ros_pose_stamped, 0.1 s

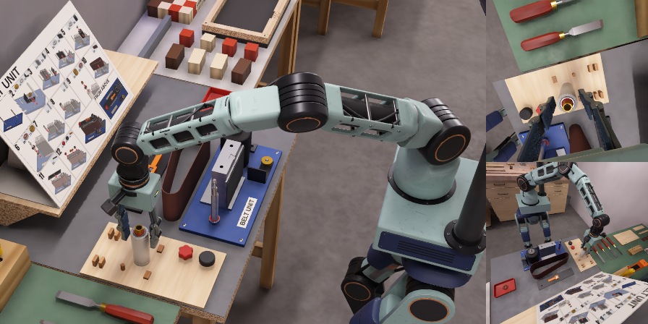R 600 267 89, 0 0 -100, 100 0 0, 56. Base. Camera 96 1234 1400, 19 -68 -71, -95 -30 3
pose: {position: {x: 0.5995, y: 0.2672, z: 0.0891}, orientation: {x: 0.706, y: 0.708, z: 0.000, w: 0.001}}
gripper: {position: 0.0562}
base: {forward: 0.0000, left: 0.0000, turn_left: 0.000}

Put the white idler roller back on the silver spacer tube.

pose: {position: {x: 0.5996, y: 0.2672, z: 0.0890}, orientation: {x: 0.706, y: 0.708, z: -0.001, w: 0.000}}
gripper: {position: 0.0272}
base: {forward: -0.0001, left: -0.0001, turn_left: 0.000}
